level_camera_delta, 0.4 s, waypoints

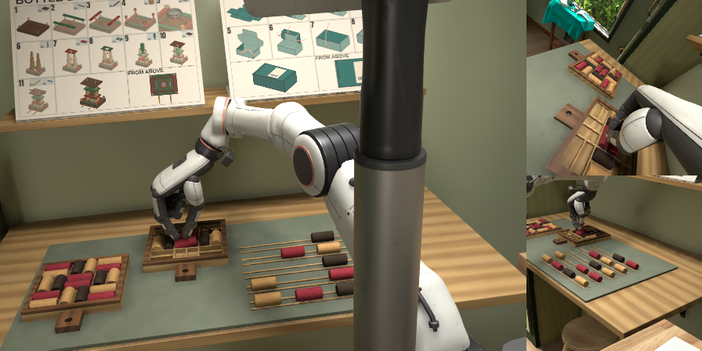R -221 566 1120, 0 100 3, -99 0 -10, 0, tips 23 57 175, 23 81 178, 9 62 106, -14 57 94, -30 56 85. Base. Camera 629, -2 36 93, 100 6 0

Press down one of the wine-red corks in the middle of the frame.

R505500501499500501504t497489503i500501500m500500500r500500501l501500500 B500500500
